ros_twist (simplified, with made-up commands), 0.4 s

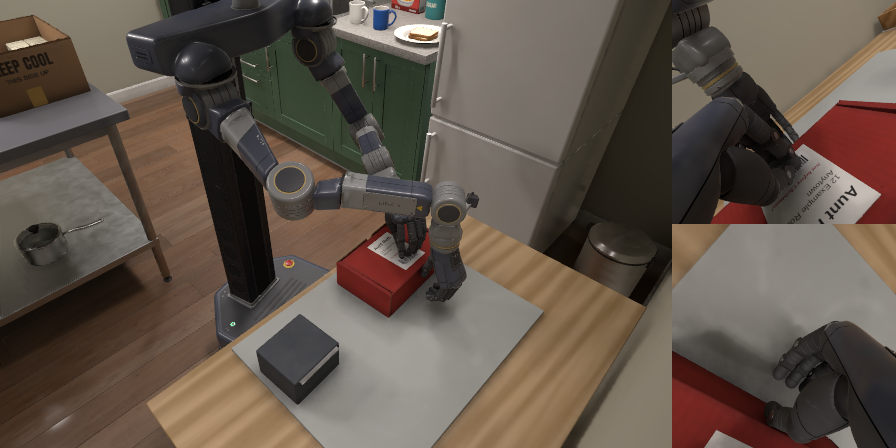R 620 -161 859, -52 11 -85, 83 -18 -53, 22, tips 15 30 124, 21 66 125, 4 67 125, -12 66 122, -28 69 109. L 541 -146 896, 38 -38 -84, -67 51 -53, 0, tips 13 -46 122, 22 -51 126, 4 -50 125, -13 -49 122, -28 -50 109. Base. Camera 793 -863 1618, -39 65 -65, 86 51 -1

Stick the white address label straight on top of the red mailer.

right_twist: {linear: {x: 0.011, y: -0.017, z: 0.020}, angular: {x: 0.00, y: 0.00, z: 0.00}}
right_gripper: {position: 0.029}
right_thumb: {thumb_x: 0.000, thumb_y: -0.006, thumb_z: 0.000}
right_index: {index_x: 0.000, index_y: 0.000, index_z: 0.000}
right_middle: {middle_x: 0.000, middle_y: 0.000, middle_z: 0.000}
right_ring: {ring_x: 0.000, ring_y: 0.000, ring_z: 0.000}
right_little: {little_x: 0.000, little_y: 0.000, little_z: 0.000}
left_twist: {linear: {x: 0.040, y: -0.001, z: 0.052}, angular: {x: 0.00, y: 0.00, z: 0.00}}
left_gripper: {position: 0.000}
left_thumb: {thumb_x: 0.001, thumb_y: 0.002, thumb_z: 0.004}
left_index: {index_x: 0.000, index_y: 0.003, index_z: -0.001}
left_middle: {middle_x: 0.000, middle_y: 0.000, middle_z: 0.000}
left_ring: {ring_x: 0.000, ring_y: 0.000, ring_z: 0.000}
left_little: {little_x: 0.000, little_y: -0.005, little_z: 0.000}
cmd_vel: {linear: {x: 0.000, y: 0.000}, angular: {z: 0.000}}
